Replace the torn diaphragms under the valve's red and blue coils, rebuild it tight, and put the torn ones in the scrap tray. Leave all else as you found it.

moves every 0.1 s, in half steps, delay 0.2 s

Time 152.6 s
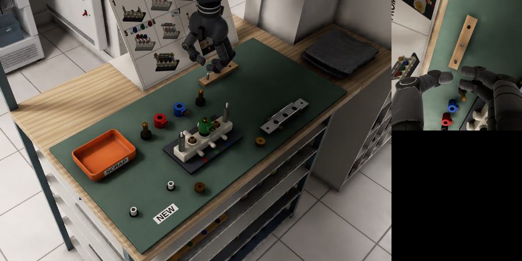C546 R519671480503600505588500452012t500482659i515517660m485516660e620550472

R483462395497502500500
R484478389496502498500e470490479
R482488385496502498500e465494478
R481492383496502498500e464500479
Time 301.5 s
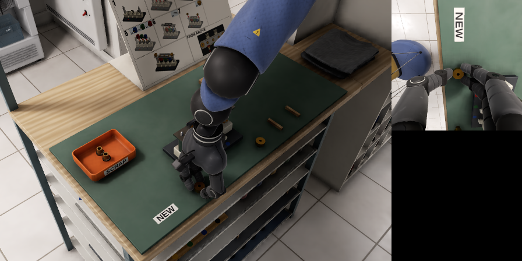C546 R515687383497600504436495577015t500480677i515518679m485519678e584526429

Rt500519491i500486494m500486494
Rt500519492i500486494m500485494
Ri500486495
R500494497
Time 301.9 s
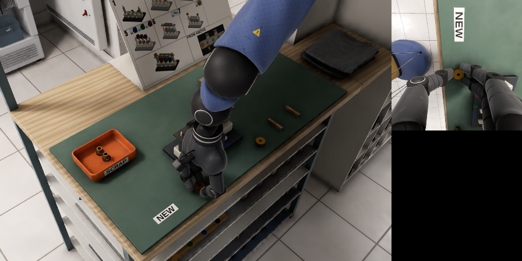C546 R515687383497600504436495577012t500482676i515516677m485518678e584526429

R500488497
R501474499
R501454499e520472495
R499428501e531458492
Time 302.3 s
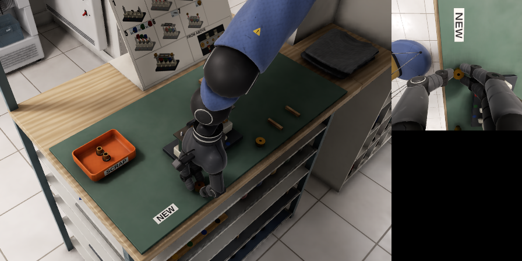C546 R515686383497600504436495577011t500483676i515516678m485517678e584526429

R496410504e541450491
R490400515e547448492
R485402528
R476420545501500499500
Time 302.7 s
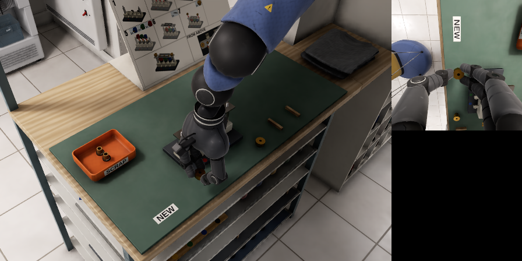C546 R515673384497600504436495577011t500483676i515516678m485517678e591517427

R469448557
R461476570503500500500
R461496575
R471510557503500500500
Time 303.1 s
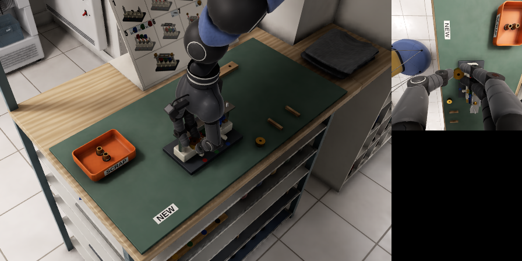C546 R511658391497600504436495577011t500483676i515516678m485517678e599509427

R483514535
R493510512
hold
hold
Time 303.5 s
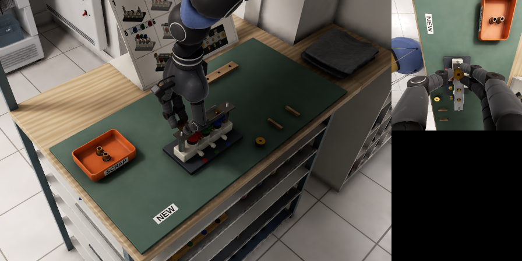C546 R504658406497600505436494577011t500483676i515516678m485517678e598512429

hold
hold
R500500497501502501500
R500510497
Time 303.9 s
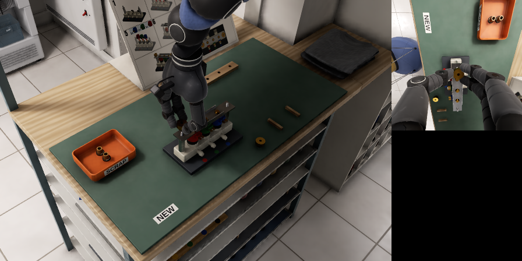C546 R504659406497600505436494577011t500483676i515516678m485517678e598512429

R503520497
R501516499
R500504497
hold
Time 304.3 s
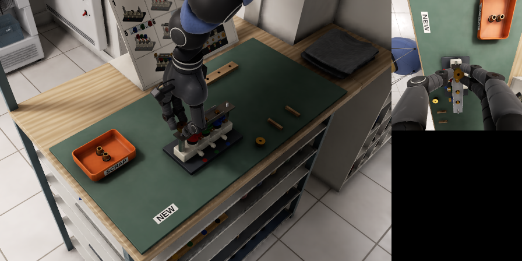C546 R504661406496600506437493577011t500483676i515516678m485517678e597514430

hold
R500504497
R500510497
hold
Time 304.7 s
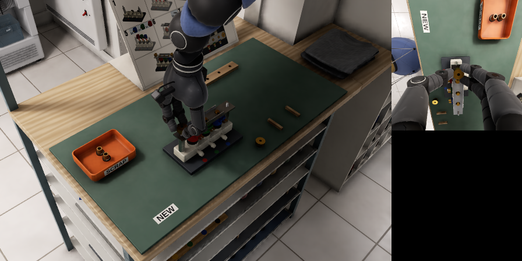C546 R504662406496600506437493577011t500483676i515516678m485517678e597514430

hold
hold
R497498497500526500500e490510501
R497496497500558500500
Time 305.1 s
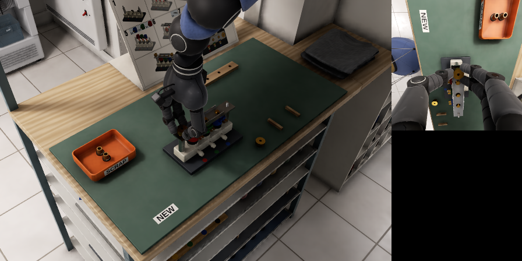C546 R504663406496600506437493577011t500483676i515516678m485517678e596515430

R496496496500584500500
R494496497500600500500
R494496497500608500500
R494496500500610500500e482542522
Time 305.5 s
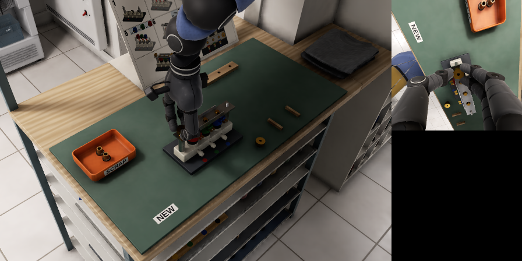C546 R504663406499600507469493595011t500483676i515516678m485517678e595518432

R494496500501610499500
R496498501501610499500
R496498501500608500500
R497496503501610501500
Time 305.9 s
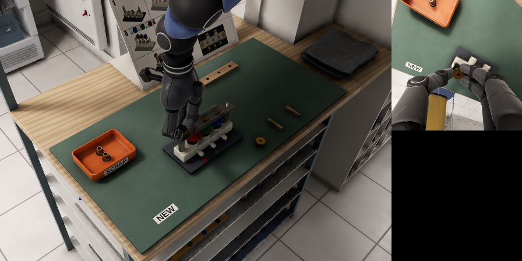C546 R503663407504600505546493589011t500483676i515516678m485517678e592526437

R498498504503608500500e498544532
R498498504501606499500
R500498503500606500500
R501498504500604500500e510544537
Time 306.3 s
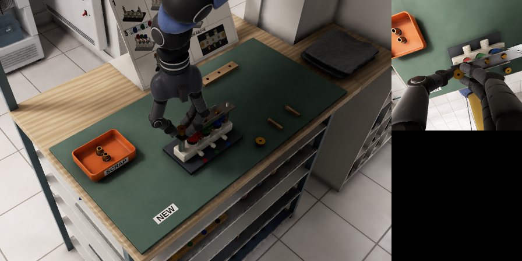C546 R502663407506600501595494530011t500483676i515516678m485518678e592535445

R503498503500604500500t500517493m500484494
R503498503501602499500
R506498503501600499500
R504498502500598500500e517536533
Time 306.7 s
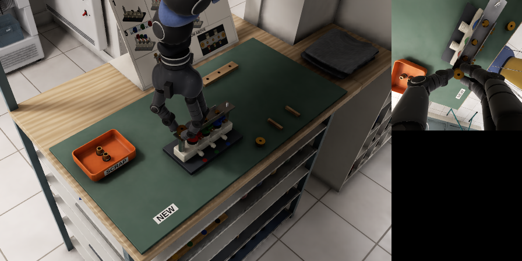C546 R502663408505600496589493455011t500483676i515516678m485518678e595544453

R506498500500598500500
R506498500500596500500
R506498500501596499500
R506498497501594499500e511530520
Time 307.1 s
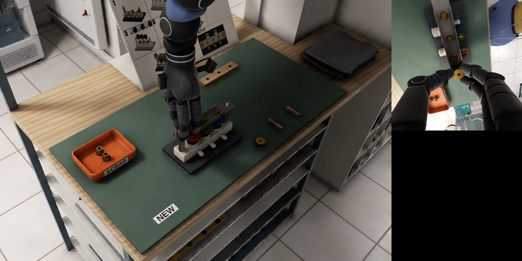C546 R503663409502600493545493411011t500484676i515516678m485518678e598552460

R506498497500596500500
R506498497500596500500
R504498496501596499500e502522511
R503498494501596499500
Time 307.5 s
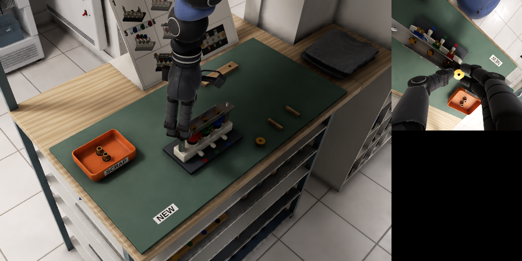C546 R504663408497600493468493405011t500484676i515516678m485518678e601559465

R503498494503592500500
R503498494500590500500e496506498
R502498496500586500500e496476487
R500498494501588499500
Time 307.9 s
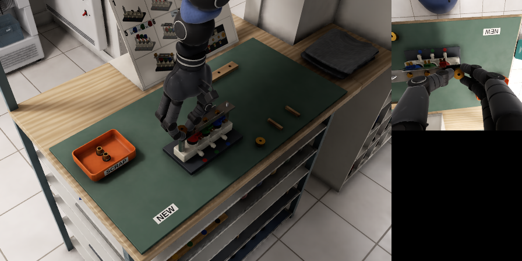C546 R504663408494600497415493448011t500484676i515517678m485518678e601563467

R500498494501592499500e485500490
R500498494500586500500t500510496i500490497m500489496
R500498497501562501500t500503499i500498499m500497499e492486488
R500498497501536501500t500499500i500501500m500501500e496468484
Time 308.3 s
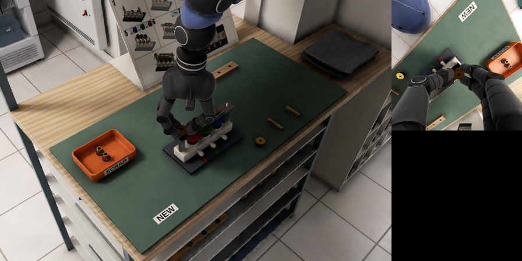C546 R504663407494600501401494510011t500484676i515516678m485518678e599561465

R501498499501516499500t500498500i500503500m500503500
R501498499t500497500i500504500m500504500
Rt500495500i500505500m500505500
Rt500494500i500506500
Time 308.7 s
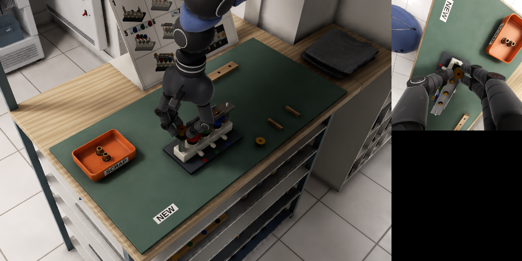C546 R504663407494600504409493541015t500481677i515519678m485520678e598556462

Ri500506500
Ri500503500
R499492496500498500500i500500499e501494499
R496484498497494497500i500499500e503480494
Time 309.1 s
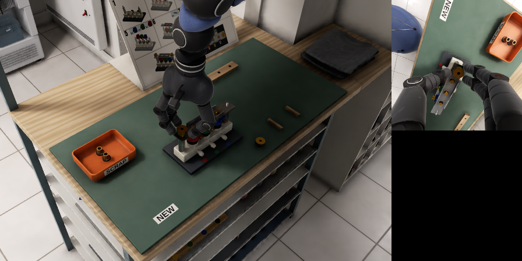C546 R504663407495600504409494541027t500475677i515525678m485524678e598556462

R497480500497472497500i500499500e504476493
R499486501499444499500e509480497
R501494501499422499500e510484499
R499496501500408500500
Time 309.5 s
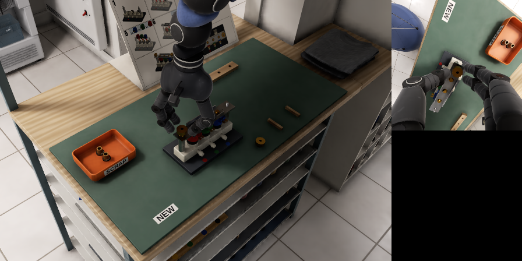C546 R504661407496600502406495533028t500474677i515525678m485525678e598552461

R500498500500404500500e507484496
R499498499500404500500
R499496499500402500500e502478490
R499496499500402500500
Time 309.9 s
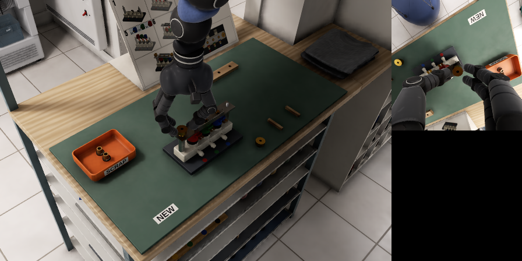C546 R504661408496600499404496472028t500474677i515525678m485525678e600548460

R499496499500404500500e498476486
R499498499500404500500
R499498499500402500500e492472477
R497498497500402500500
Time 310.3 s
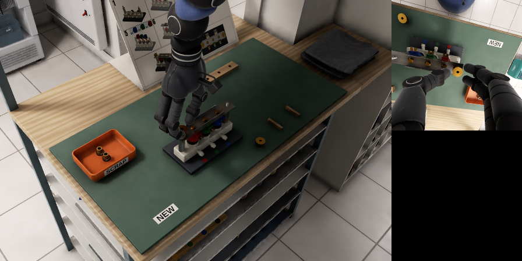C546 R504661408498600496446496416028t500474677i515525678m485525678e600543457

R497496497500402500500e488470470
R497498497500400500500
R497496497500398500500e486466464
R497496494500398500500
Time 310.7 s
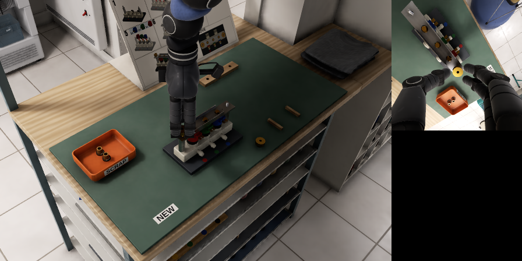C546 R503661408500600496506496400028t500474677i515525678m485525678e599536452

R497496494500398500500e486464459
R500498494500398500500
R499496496500396500500e487462454
R500498494500396500500
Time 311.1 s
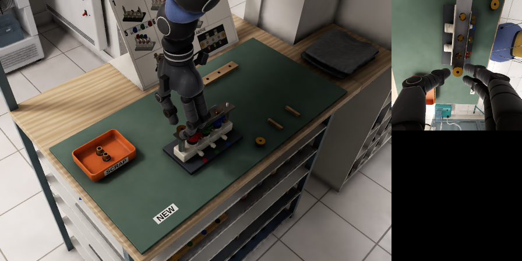C546 R503661408504600497578495437028t500474677i515525678m485525678e596528443

R500498494500394500500
R500498494499392501500e493464452
R500496494499390501500
R503494494501390501500
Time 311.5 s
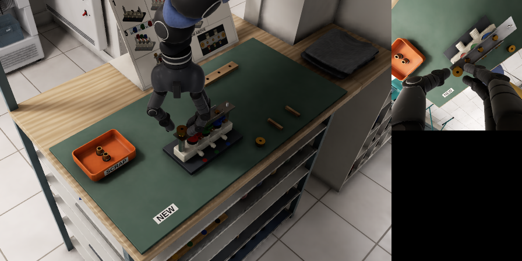C546 R503661408505600501599495509028t500474677i515525678m485525678e594520434

R503496494501390501500
R502498496500388500500e496468455
R502498496500388500500
R504498496500388500500
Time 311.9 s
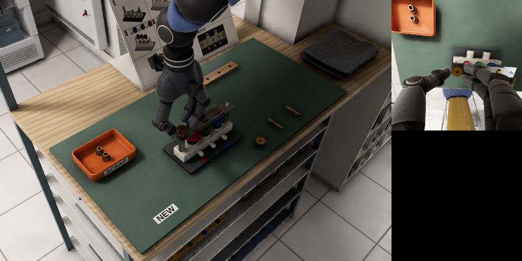C546 R503661407503600504562495578028t500474677i515525678m485525678e594512423

R504498496499390501500e500474459
R501496499499396501500e506490489
R503496497500410500500t500501500i500499500m500499500e510518543
R503504500500436500500t500505500i500495500m500494500e507532557
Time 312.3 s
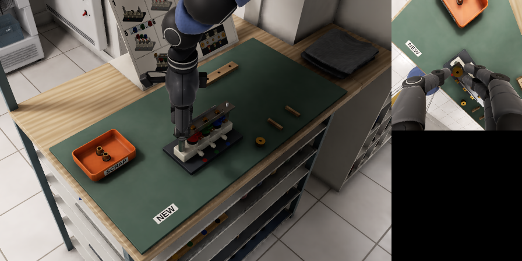C546 R503661407500600505495495600028t500474677i515525678m485525678e594504413

R501512501500466500500
R500512497500488500500t500505500i500495500m500494500
R499504493t500501500i500495500m500494500
Rt500500499i500495500m500494500
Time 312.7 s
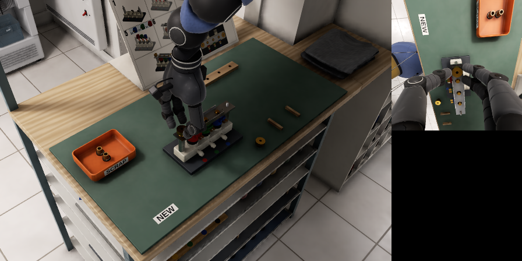C546 R504662407497600503441496581021t500478677i515521678m485521678e596507419

Rt500499500i500495500m500499500
Ri500494500
R500500497t500506499i500497499m500495498
Rt500513495i500492496m500489496
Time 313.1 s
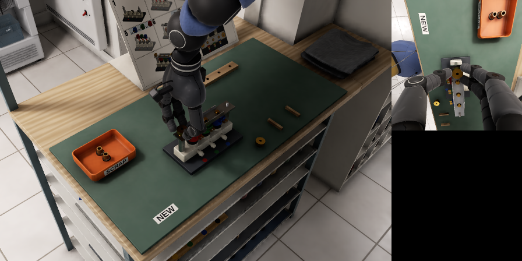C546 R504663407497600504440495580017t500478677i515517678m485517679e595508419

R502500496500516500500t500519492i500487493m500484493e495516518
R500500497500544500500t500516494i500488495m500486495e496540551
R499500499500572500500t500513495i500490496m500488496e496566581
R499498499500594500500t500514494i500489495m500487495e493570575
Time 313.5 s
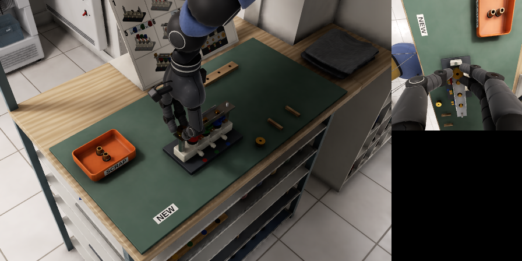C546 R504663407497600504447495585012t500481676i515515677m485515678e595508421

R497498497500604500500t500517493i500487495m500485494
R497498497501608499500
R497498497501608499500
R497498497500608500500
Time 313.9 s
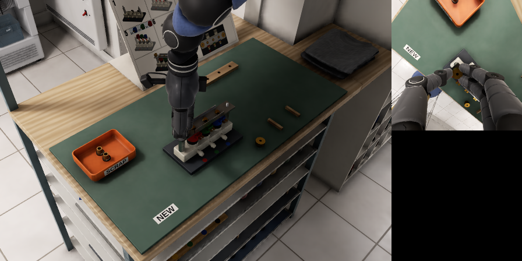C546 R503663407500600504512496599012t500480676i515514677m485515678e595520435

R497500500500608500500
R497498500501608499500e492542527
R497498500501606499500
R499500499500606500500
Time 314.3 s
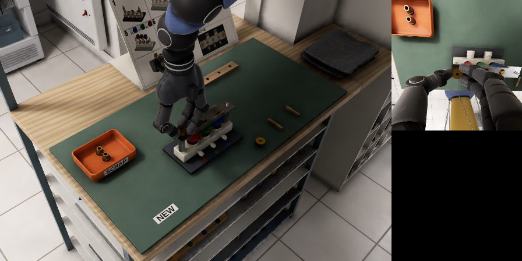C546 R503663407503600502579496561011t500481676i515514677m485515678e594529442

R500500500500602500500e500542533
R500500500501598499500e501528521
R500498500501594499500e502522517
R500498500501592501500
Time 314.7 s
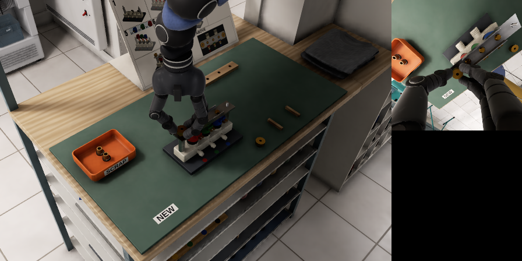C546 R503663408505600499599495490011t500481676i515514677m485515678e594537448

R501500501501596501500
R501500501500600500500e505540528
R501500501500602500500
R501498501500598500500
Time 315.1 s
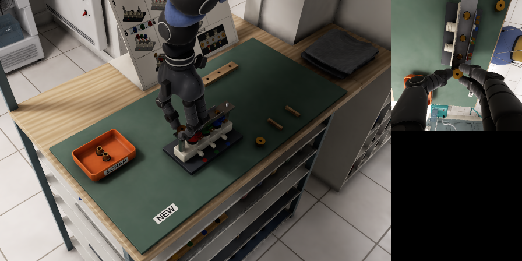C546 R503663408503600497569496428011t500481676i515514677m485515678e596543453

R503500500500598500500e506536524
R503500500501598499500
R501500499501598499500
R501500499500598500500e505532517
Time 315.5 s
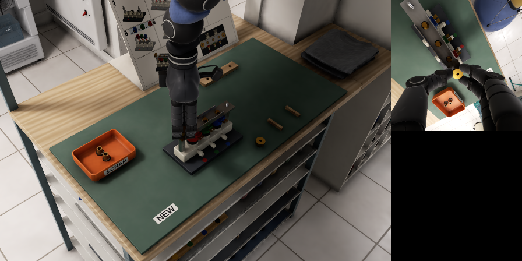C546 R503663408500600495504495400011t500481676i515515678m485515678e598550459

R501500499500598500500
R503500497501596499500
R501500499501598499500e498526510
R501500499503600500500
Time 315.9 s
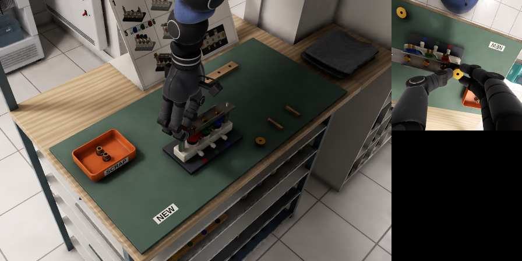C546 R504663408497600496438495422011t500481676i515515678m485515678e599556463

R501500499501600501500
R501500499500596500500e496502498
R501500499500592500500e495480489
R500500497501580499500t500510496i500492497m500491497e493480487
